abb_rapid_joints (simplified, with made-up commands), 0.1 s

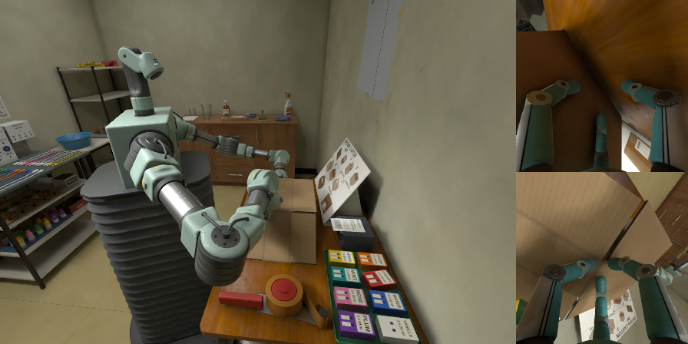R joints 57 66 -68 132 -121 64 158, 408 -175 148, 25 56 -79, 32 73 61, 25, tips 0 -20 146, 18 9 146, -18 9 147. L joints 56 19 -60 52 -99 100 54, 521 31 48, -33 -77 -55, 22 50 -84, 68, tips 0 41 147, 36 -24 147, -36 -22 147. Torso joints 348. Base. Camera 182 -881 662, 23 87 -44, 96 -27 -3
T_ROB_R: MoveAbsJ [56.6,66.0,-67.9,131.6,-120.6,64.0,158.4], v10, fine, tool0;
T_ROB_R: g_MoveTo 24.6;
T_ROB_R: Set_thumb [0.0,-20.5,146.5];
T_ROB_R: Set_index [18.1,8.8,146.3];
T_ROB_R: Set_middle [-18.3,8.7,146.6];
T_ROB_L: MoveAbsJ [55.8,19.2,-60.4,51.9,-99.0,100.1,54.0], v10, fine, tool0;
T_ROB_L: g_MoveTo 68.2;
T_ROB_L: Set_thumb [0.0,41.0,146.7];
T_ROB_L: Set_index [36.1,-24.1,147.2];
T_ROB_L: Set_middle [-35.8,-21.5,146.8];
Set_torso [347.9];
Set_base [0.0,0.0,0.0];

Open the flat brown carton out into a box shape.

T_ROB_R: MoveAbsJ [55.8,65.0,-68.2,131.1,-121.9,63.3,159.1], v60, fine, tool0;
T_ROB_R: g_MoveTo 25.7;
T_ROB_R: Set_thumb [0.0,-21.6,147.0];
T_ROB_R: Set_index [17.6,9.8,146.2];
T_ROB_R: Set_middle [-18.5,9.8,146.5];
T_ROB_L: MoveAbsJ [56.3,18.6,-60.6,47.8,-97.5,102.5,49.8], v200, fine, tool0;
T_ROB_L: g_MoveTo 66.5;
T_ROB_L: Set_thumb [0.0,41.2,146.7];
T_ROB_L: Set_index [34.7,-21.7,147.2];
T_ROB_L: Set_middle [-35.5,-21.4,146.7];
Set_base [-0.1,0.0,0.0];
